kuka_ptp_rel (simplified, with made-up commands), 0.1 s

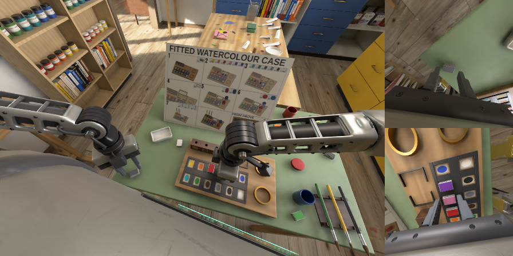R joints 78 17 -111 116 -112 74 11, 281 -20 41, 0 0 -100, -100 -6 0, 39. L joints 76 87 -122 140 -115 60 -78, 181 270 40, -15 -15 -98, 72 -69 0, 42. Torso joints 468. Base. Head 20 56. Camera 107 24 509, 53 19 -83, 34 -94 0

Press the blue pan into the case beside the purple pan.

R: PTP_REL {A1 1.38, A2 2.33, A3 0.82, A4 0.79, A5 1.57, A6 0.23, A7 -1.61}
